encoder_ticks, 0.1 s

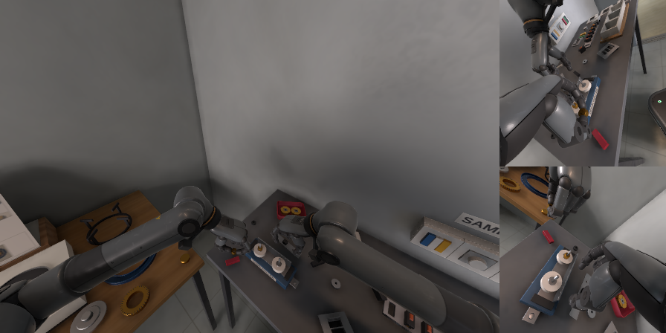R joints 31 52 -45 130 51 -66 14, 476 -47 112, 1 -1 -100, 56 83 0, 33, tips 16 13 123, 27 80 125, 6 44 71, -13 41 63. L joints 16 58 -24 137 76 -72 -20, 418 113 121, 0 -1 -100, -21 98 -1, 4, tips 17 -31 108, 25 -58 109, 6 -44 65, -13 -42 58. Torso joints 695. Base. Camera 137 16 621, 83 15 -54, 18 -98 0
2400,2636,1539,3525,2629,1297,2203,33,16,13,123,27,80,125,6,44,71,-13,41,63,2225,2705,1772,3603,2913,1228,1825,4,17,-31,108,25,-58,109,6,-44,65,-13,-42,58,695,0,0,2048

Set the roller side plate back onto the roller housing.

2426,2650,1571,3436,2715,1325,2114,33,16,13,123,26,81,125,6,44,74,-13,41,66,2285,2664,1716,3575,2898,1216,1826,0,18,-34,107,25,-55,107,6,-44,65,-13,-42,58,695,0,0,2048
